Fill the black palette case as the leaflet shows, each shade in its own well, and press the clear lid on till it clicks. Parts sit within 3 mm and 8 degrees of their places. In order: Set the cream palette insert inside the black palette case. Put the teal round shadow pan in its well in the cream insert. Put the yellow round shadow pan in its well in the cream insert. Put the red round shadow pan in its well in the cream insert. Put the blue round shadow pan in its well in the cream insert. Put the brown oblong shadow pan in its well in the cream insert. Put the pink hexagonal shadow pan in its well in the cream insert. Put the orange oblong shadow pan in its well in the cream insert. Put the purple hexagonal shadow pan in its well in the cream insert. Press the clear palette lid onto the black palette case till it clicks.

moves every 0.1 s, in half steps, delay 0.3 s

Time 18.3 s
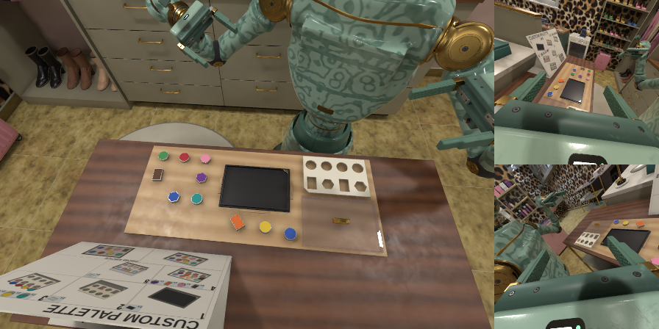C559 R481599396575519437435535433110e467648461 L579587326403521493494501600110e660642335

hold
R501492501e496484521 L503492500e583450524
R503476503e493454551 L503476503499500501500e625406540
R506460506499500501500e490430562 L504460507e586404532
R502452504e490422557 L502450504e544418517
R497452500e491424544 L497452500500500500500e530424512
R499460499e495430537 L499462499e524434515
R500470497e502438535 L500472497e520446519
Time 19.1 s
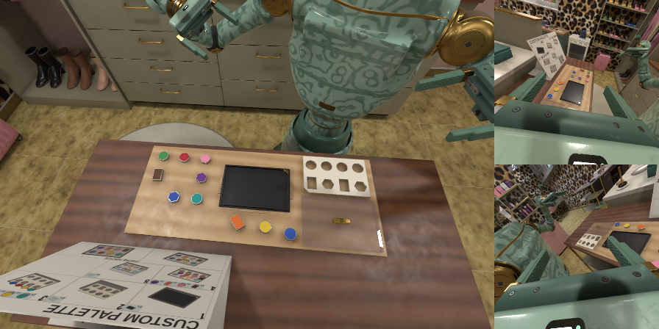C559 R482593396575520437434534433110e466639469 L580581327402521494494502600110e677627340

R500490497501500499500e503460525 Le516468515
Re502486513
R499500499 L500500497
hold
L501498501
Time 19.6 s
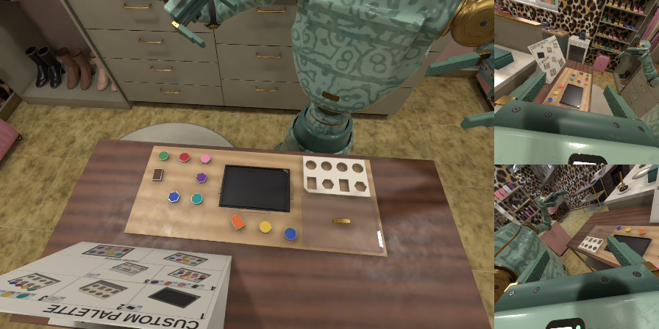C559 R481585396575520437435535433110e465621480 L579573327402521494494502600110e684610344

B500500501
B500498508
B501495522
B501491538
B502488551
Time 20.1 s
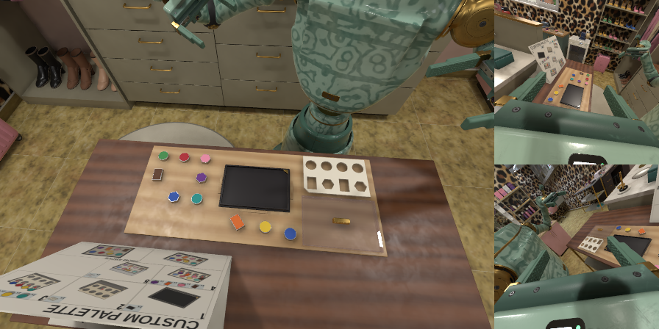C559 R481585395575520437435535433110e464621480 L579573326402521493493502600110e684610345

B502486560
B502484566
B503484568
B503485565
B502486560
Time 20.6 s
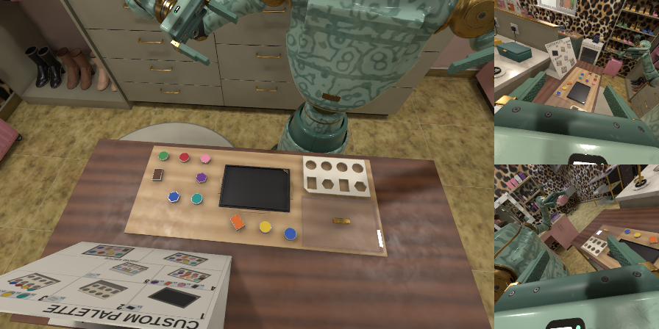C559 R485585379585520452448535422110e454621462 L594573329405521476475502597110e693610363

B502488549
B501491537
B500495523
hold
hold
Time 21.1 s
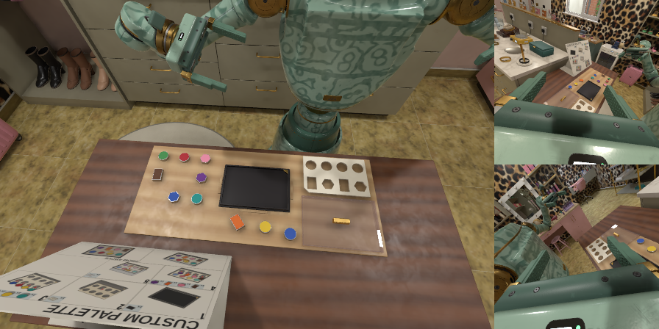C559 R493585360594520472467535412110e445621432 L611573335413521455455502589110e699610392

hold
hold
hold
R504496498501500496500
R510494493505500491500
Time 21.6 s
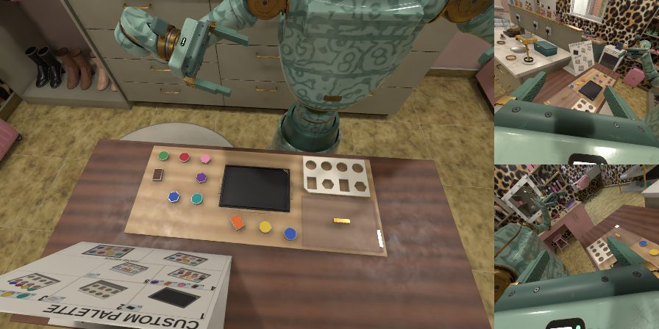C559 R495585358595520474469535412110e444621427 L613573336414521453452502588110e700610397

R514490488508500486500e503504494
R518486487511500480500e503506494
R522482483515500473500e507510490
R526478478520498467500e510514487
R528476474525498463500e512514484
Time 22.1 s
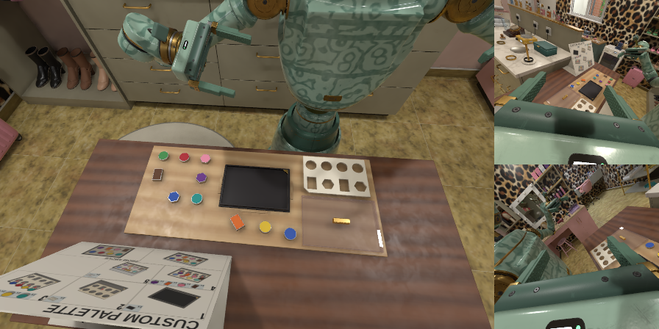C559 R497584356596513475472542413110e444621426 L613573336414521453452502588110e700610397

R528472468530498457500e514518483
R530470463537496452500e514518480
R529470455544496448500e517520480
R527472448551494444500e519520477
R526476441559490441500e521520473
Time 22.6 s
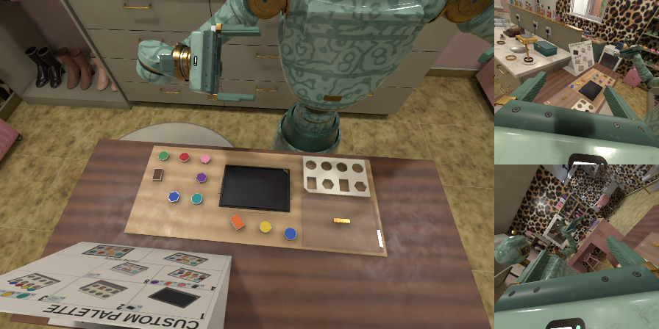C559 R505577348596484477494567426110e447624422 L613573336414521453452502588110e700610397

R527486431567486439500e522520471
R531500424575484439500e523520470
R536518416583482439500e523518470
R546538411592478438500e526516467
R557560408598476441500e528514465
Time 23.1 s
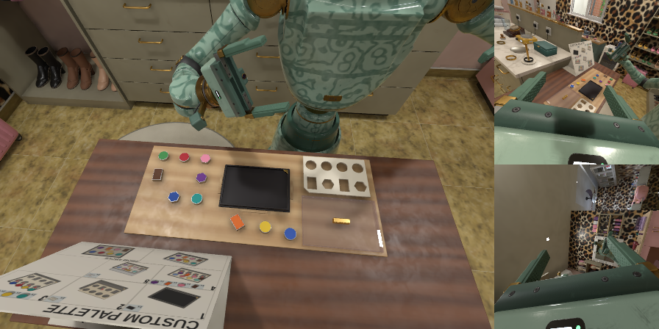C559 R513572332580449467544586474110e452629414 L612573336414521453452502588110e700610397

R569582414602476445500e527512463
R579598423606478449500
R586608439606480455500
R590612456604482461500
R594614471604486467500
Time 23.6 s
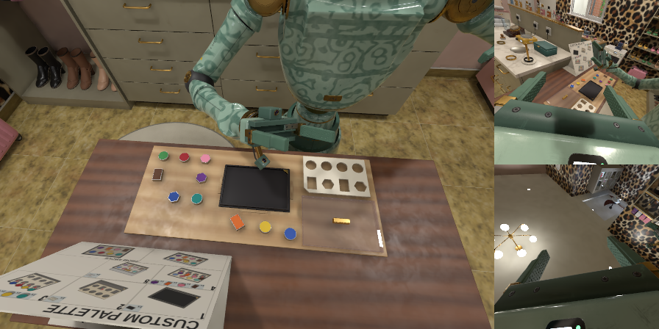C559 R529588308561454435579535550110e459634404 L613573336414521453452502588110e700610397

R593612489601488475500
R589604511597490485500e527484446
R584598531593490492500e526478441
R576588548586492502500e526476444
R567584564582492509500e530474446
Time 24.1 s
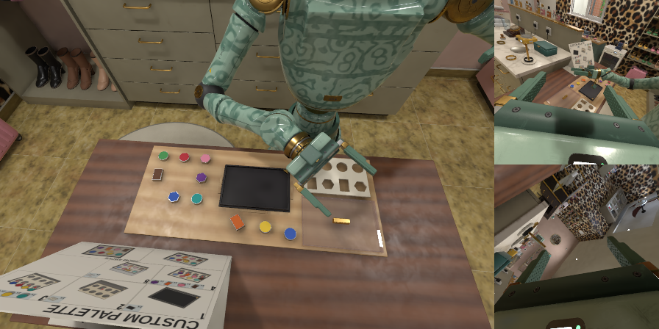C559 R554618299563506423570452553110e468635392 L613573336414521453452502588110e700610397

R553572575574494518500e530472448
R540566583568494524500
R523556583560494530500
R510546582552494536500
R496536576542494537500e530468460
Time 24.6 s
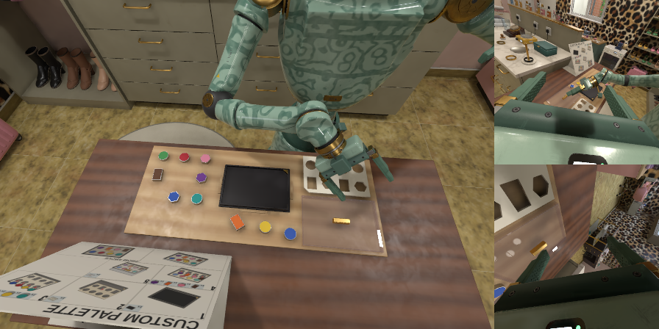C559 R572641315563561452572431508110e476630377 L613573336414521453452502588110e700610397

R486528570535494539500e529472467
R480518558528494538500e528472468
R477512550521494536500e526472470
R474508539516494535500e523474475
R474502530512496531500e521474478
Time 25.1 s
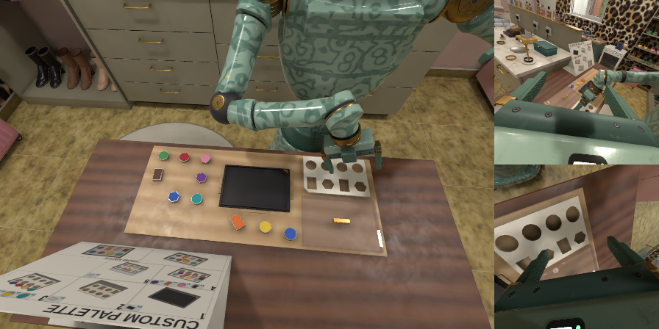C559 R572652336538591487591460488110e484622367 L613573336414521453452502588110e700610397

R477500525508496527500e518478481
R478498517505494524500e517482485
R482496510503496520500e514484488
R487496507503498514500e510486490
R492498506502498510500e507490493
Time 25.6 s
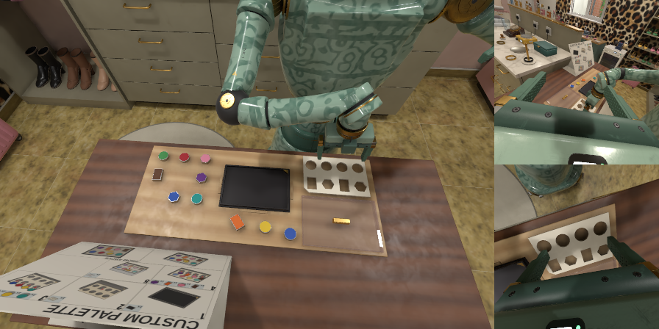C559 R565654345510599499599490489110e490615360 L613573336414521453452502588110e700610397

R494498503500498506500e503494497
hold
hold
R500500503
hold
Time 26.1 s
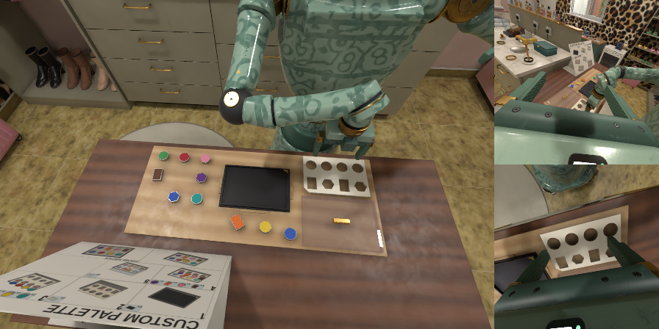C559 R563653346500600500600500491110e492612358 L613573336414521453452502588110e700610397

hold
hold
R503512497500500500460
R507526496499498501460
R508532497499498501460
R508530497499498501460
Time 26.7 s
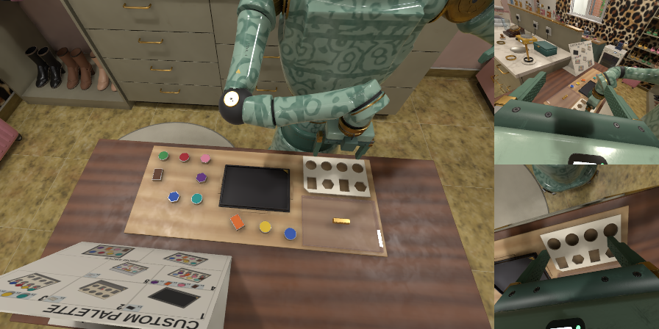C559 R563653347500600500600500491110e492612358 L613573336414521453452502588110e700610397

R507530496499498501467
R506530497e509532517
R503532500499498499500e506534520
R500530500
R500520500
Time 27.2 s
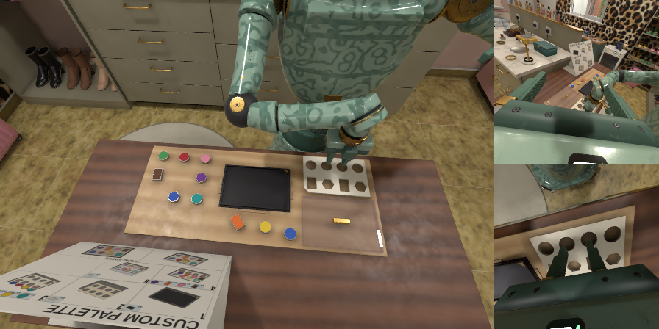C559 R565662345499600499600501493036e495617360 L613573336414521453452502588110e700610397

R500510500
hold
hold
R500498500500500500465
R500500500
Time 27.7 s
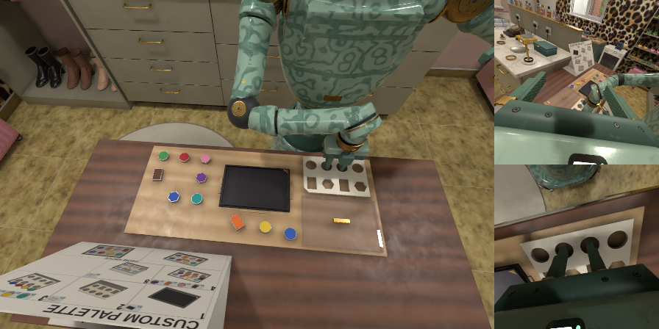C559 R565668345499600499600501494036e496623364 L613573336414521453452502588110e700610397

hold
hold
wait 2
R500478503500488500500
R499458501500472500500
R487452496500452500500e491476486
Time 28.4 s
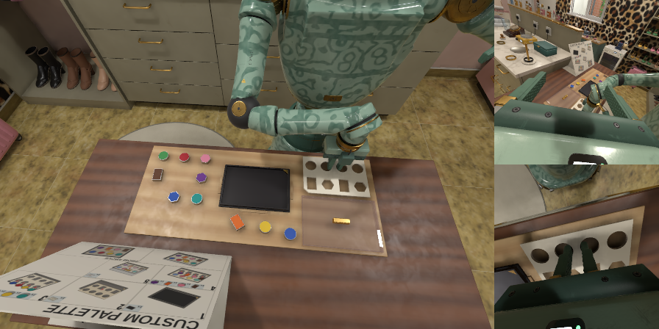C559 R565668345499600499600501493019e496623364 L613573336414521453452502588110e700610397

R474460492500436500500e483486495
R459478488499432501500e472498506
R446492484499430501500e464510518
R443498481500430503500e464516523
R443500481500430503500e465516525
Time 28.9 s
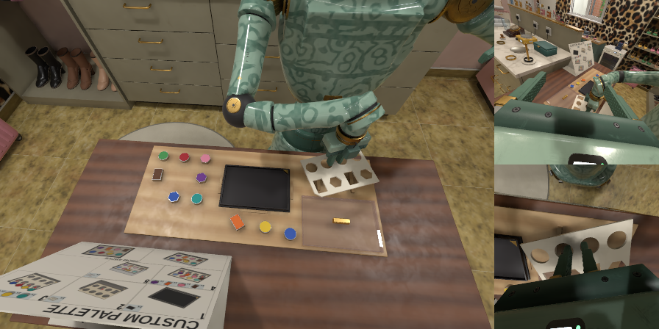C559 R561658344500600499594501534019e493619362 L613573336414521453452502588110e700610397

R443500481499430501500e461506521
R442498483499430501500e458500518
R442498483499430501500e462502519
R444500483500430500500e462498519
R447500483500430500500
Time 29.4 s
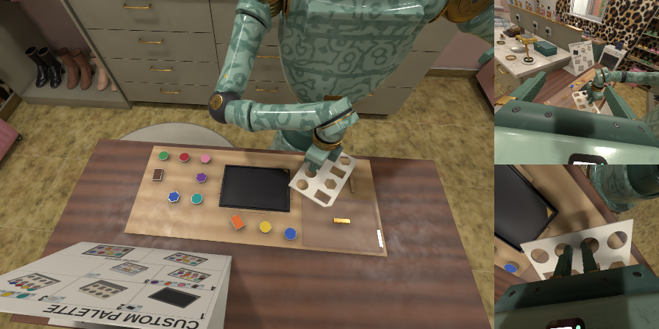C559 R545658339499600499552501586019e483622368 L613573336414521453452502588110e700610397

R450500483499430501500
R453502486499430501500e475500518
R454502487499430501500e476500516
R456502485499430501500e482506519
R456502485499430501500e481500517
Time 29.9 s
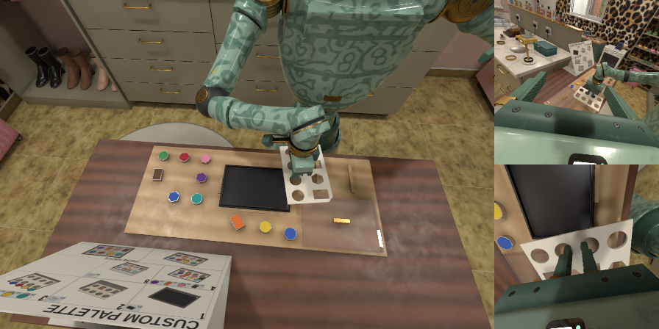C559 R530658334499600499486501599019e473623373 L613573336414521453452502588110e700610397

R456502485499430501500e481500517
R454502487500430500500e488508519
R454502487500430500500e486506517
R456502485499430501500e483500515
R456502485499430501500
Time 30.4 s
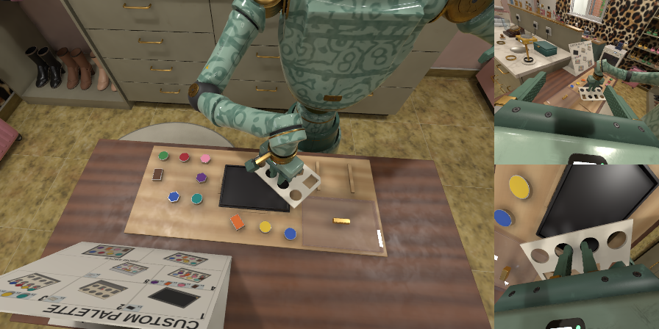C559 R518659330499600499427500568019e468623378 L613573336414521453452502588110e700610397

R457504487499434501500
R469514489499458501500
R479524493500484500500
R489516497
hold
